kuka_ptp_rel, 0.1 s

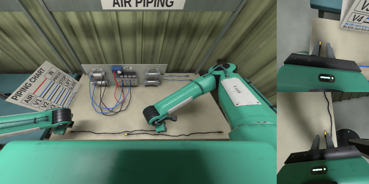R joints 80 22 -120 130 -108 99 23, 309 -167 86, 1 -50 -87, -100 -4 1, 24. L joints 79 83 -123 137 40 -90 154, 299 468 86, 2 50 -87, 100 -5 0, 24. Torso joints 768. Base. Head 0 53. Camera 127 1 691, 60 0 -80, 0 -100 0

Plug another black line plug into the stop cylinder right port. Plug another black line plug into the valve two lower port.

R: PTP_REL {A1 -0.52, A2 0.15, A3 -0.58, A4 -0.16, A5 -0.91, A6 -0.27, A7 0.39}
L: PTP_REL {A1 -0.09, A2 -0.50, A3 -0.85, A4 -0.48, A5 -0.53, A6 0.55, A7 0.61}
